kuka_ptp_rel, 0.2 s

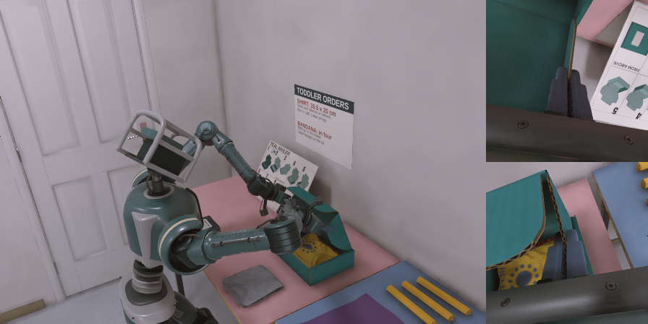R joints 120 48 -126 117 46 -57 -88, 567 -214 210, 79 -2 -62, -6 -100 -4, 2. L joints 125 6 -128 102 64 -61 -64, 559 20 209, 77 7 -63, -12 99 -4, 2. Torso joints 358. Base. Camera -196 -1232 1055, 37 84 -41, 90 -43 -8

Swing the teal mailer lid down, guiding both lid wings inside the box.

R: PTP_REL {A1 -3.23, A2 2.15, A3 1.42, A4 3.03, A5 -7.37, A6 -2.03, A7 3.74}
R: GRIP(3.6)
L: PTP_REL {A1 -0.36, A2 -1.06, A3 -1.10, A4 2.86, A5 -5.36, A6 -2.21, A7 6.23}
L: GRIP(3.6)
